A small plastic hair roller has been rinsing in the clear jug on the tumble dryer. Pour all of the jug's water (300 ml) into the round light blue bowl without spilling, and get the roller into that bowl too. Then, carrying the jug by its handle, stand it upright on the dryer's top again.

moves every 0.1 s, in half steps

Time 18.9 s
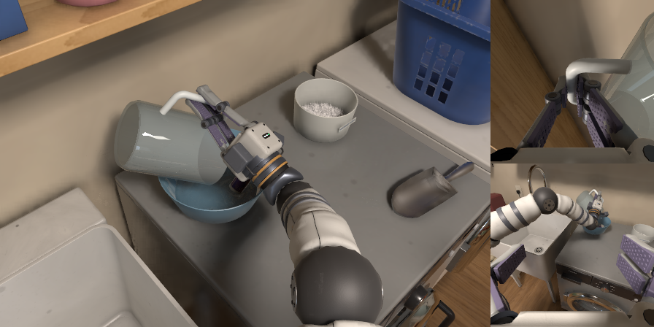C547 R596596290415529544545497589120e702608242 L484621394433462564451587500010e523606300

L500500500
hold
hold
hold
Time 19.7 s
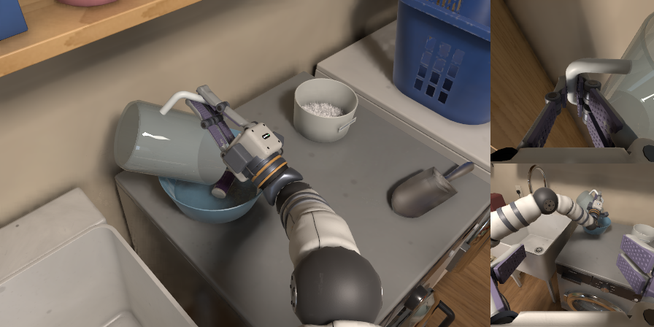C547 R596596290415529544545497589120e702608242 L484621394433462564451587500010e522606300

hold
hold
hold
hold
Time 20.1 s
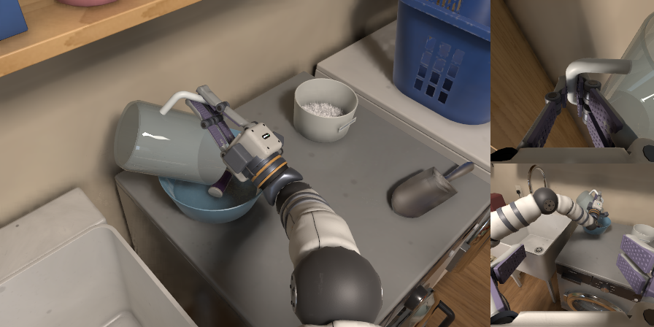C547 R596596290415529544545497589120e702608242 L484621394433462564451587500010e522606300

hold
hold
hold
hold
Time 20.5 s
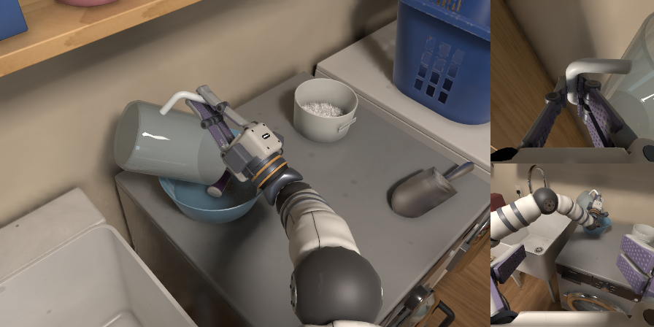C547 R596596290415529544545497589120e702608242 L484621394433462564451587500010e522606300

hold
hold
hold
hold
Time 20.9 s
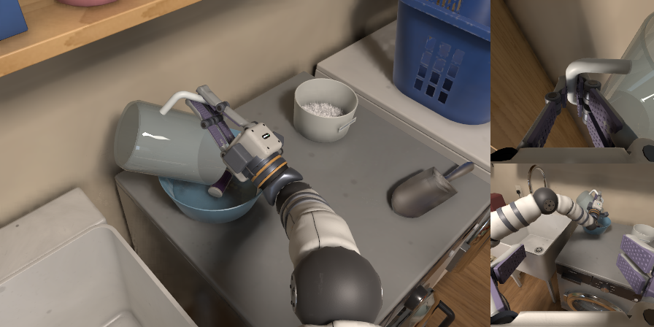C547 R596596290415529544545497589120e702608242 L484621394433462564451587500010e522606300

hold
L500492500501500498500
L500484500502500491500
L501472498505500482500
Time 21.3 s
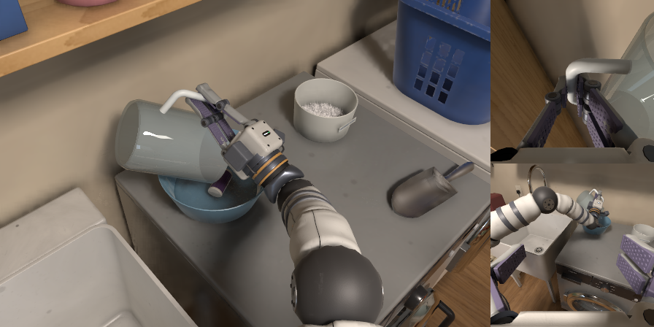C547 R596596290415529544545497589120e702608242 L484620394432464564453588500010e522604300

L503464495510498475500
L507460494510498470500
L510460491512500468500
L511466489513500465500
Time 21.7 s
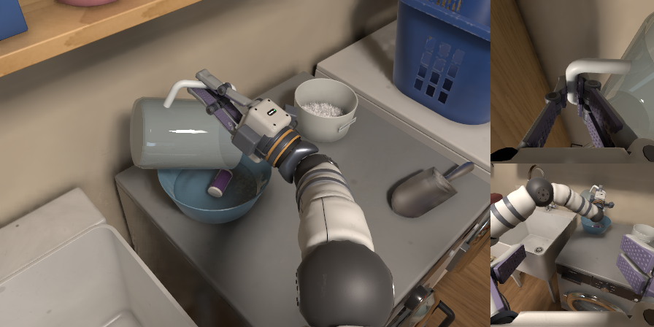C547 R596596290415529544545497589120e702608242 L485612393425476561475596507010e523597296

L513472488513500465500e489472484
L517476487511500466500
L520480482512498468500
L524488481512498468500
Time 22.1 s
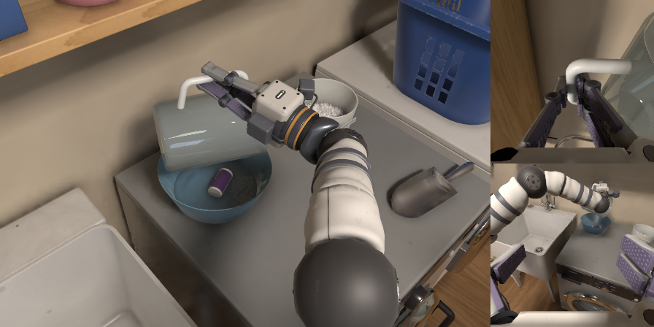C547 R596596290415529544545497589120e702608242 L489607389420491559501599516010e521591292

L526490480513500465500
L525496479513500465500
L527500476513498465500
L529504476511498466500
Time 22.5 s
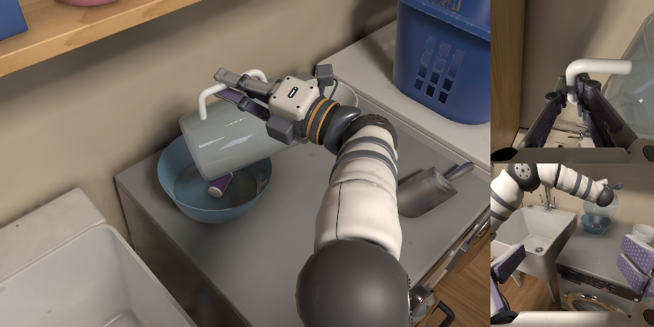C547 R596596290415529544545497589120e702608242 L495606384419507559527593525010e521585288

L530508475511498466500e487482483
L532512474513498463500
L532516474513498463500
L534520472511498466500
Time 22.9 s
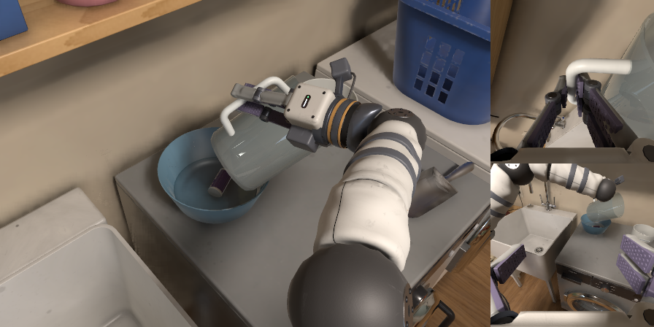C547 R596596290415529544545497589120e702608242 L502608379423523560550580534010e518581285

L534524472511498466500
L534526472511498464500
L534528472513500463500e475490486
L534532474513500463500
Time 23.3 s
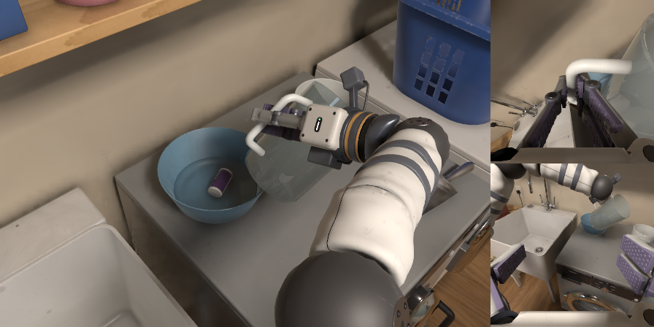C547 R596596290415529544545497589120e702608242 L510614373431537562569560540010e515577281

L534534474511498464500
L534536472511498464500
L534538472511498464500
L532542474511498464500
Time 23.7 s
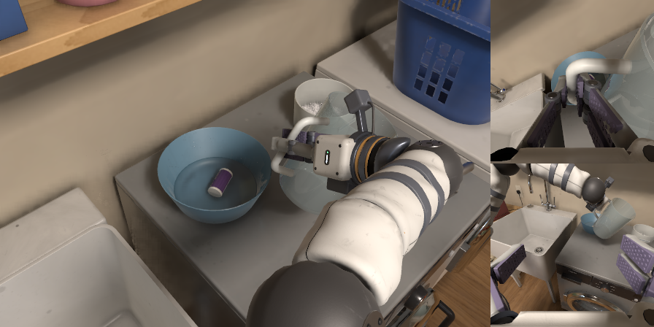C547 R596596289415529544545497589120e702608242 L517622367442548566582536545010e510576278

L534546474511498464500e468506496
L536554471511500464500e468508498
L538562471511500466500e475508501
L539578469509500473500e489514511
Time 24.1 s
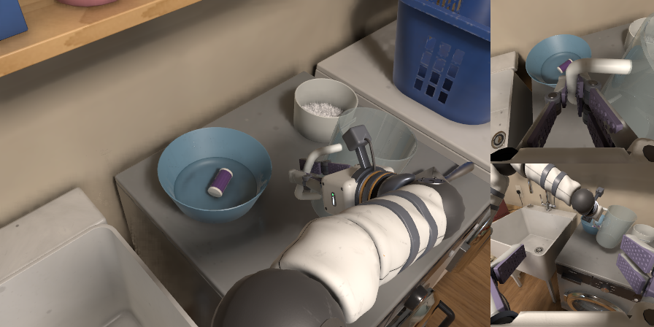C547 R596596289415529544545497589120e702608242 L525633361455555570587510548010e504577277

L540588470506500478500
L531590477
L520580482
L511564489e510526528
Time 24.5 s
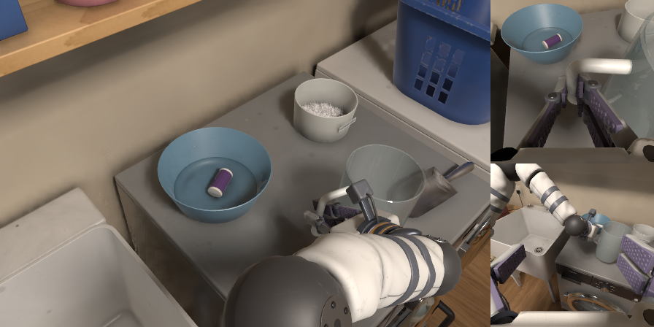C547 R596596290415529544545497589120e702608242 L531652355461557572588500548010e508581283

L505544495499500498500e502524522
L501526498e499512511
L501512498e501504504
L502506499499500498500e501502502
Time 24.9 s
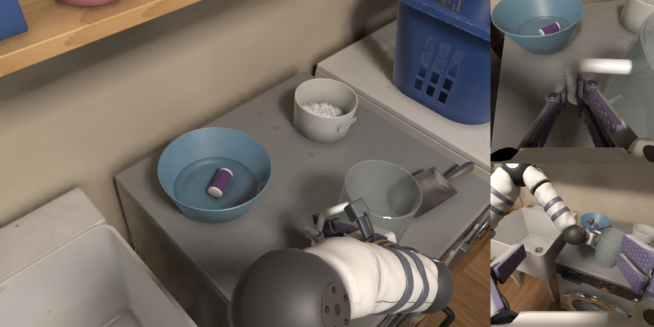C547 R596596289415529544545497589120e702608242 L532658355461557572588499548010e508585286

hold
hold
hold
L500500500498500501523
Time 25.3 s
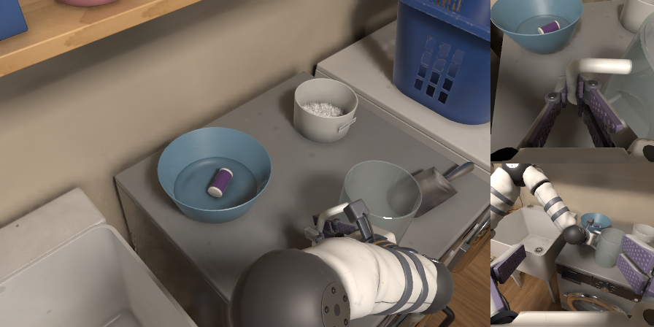C547 R596596289415529544545497589120e702608242 L532659355462558572588498548010e508585286

hold
hold
hold
hold
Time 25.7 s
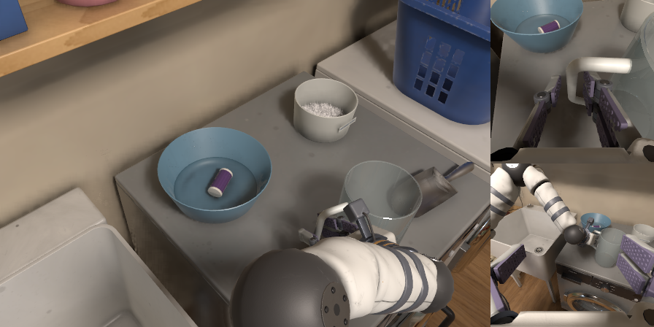C547 R596596290415529544545497589120e702608242 L532659355462558572588499548034e508585286

hold
hold
L503496495
L505492488
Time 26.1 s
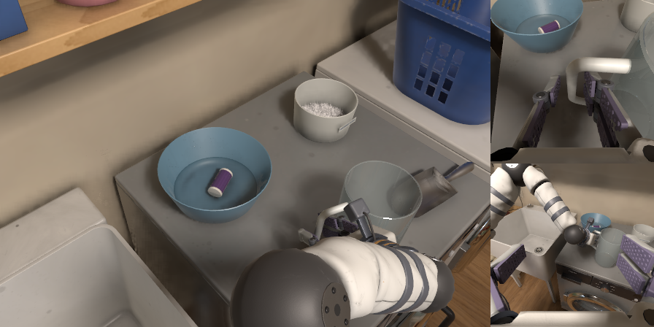C547 R596596290415529544545497589120e702608242 L533658354462558572588499548034e508584286

L512482476
L518474466
L519464455
L514458446
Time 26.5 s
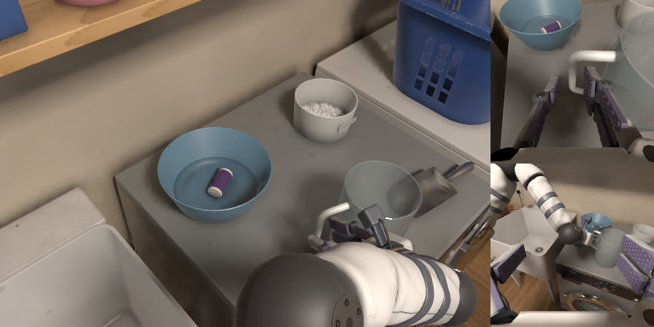C547 R596596290415529544545497589120e702608242 L536653347462558572588499548034e509580281

L502452441e480474464
L492454442e457492472
L488458447e449504481
L488464456e452514490
